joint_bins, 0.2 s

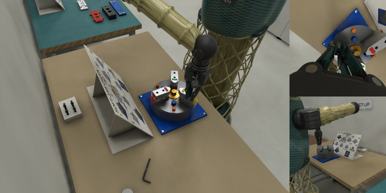R joints 99 22 68 112 90 70 88, 606 71 169, 1 0 -100, 2 -100 0, 11. Torso joints 804. Base. Camera 1197 246 832, -53 -37 -76, -58 81 1

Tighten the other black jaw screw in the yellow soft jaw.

128 128 128 128 128 128 127 0 128 128 128 128
